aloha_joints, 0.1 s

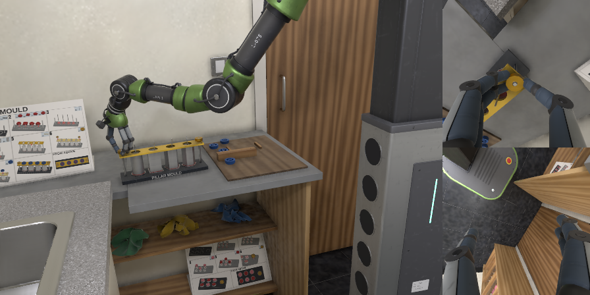R joints -37 -42 129 -4 -109 -2, 179 -159 904, 26 16 -95, 72 62 30, 126, tips 0 -75 146, 12 74 147, -12 74 147. L joints 58 30 69 8 -59 168, 425 753 980, 0 0 -100, 67 74 0, 20, tips 0 19 145, 12 -19 146, -12 -18 146. Torso joints 757. Base. Camera -814 583 1384, 93 -14 -33, -17 -98 -6
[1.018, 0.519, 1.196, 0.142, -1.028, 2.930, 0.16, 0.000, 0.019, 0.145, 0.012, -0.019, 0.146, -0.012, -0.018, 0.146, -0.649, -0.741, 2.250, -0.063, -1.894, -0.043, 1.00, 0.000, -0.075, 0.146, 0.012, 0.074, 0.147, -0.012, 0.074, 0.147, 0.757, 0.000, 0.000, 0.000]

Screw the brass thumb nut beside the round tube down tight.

[1.018, 0.518, 1.198, 0.142, -1.030, 2.930, 0.04, 0.000, 0.000, 0.137, 0.012, -0.005, 0.141, -0.012, -0.003, 0.141, -0.649, -0.741, 2.250, -0.063, -1.894, -0.043, 1.00, 0.000, -0.075, 0.146, 0.012, 0.074, 0.147, -0.012, 0.074, 0.147, 0.757, 0.000, 0.000, 0.000]
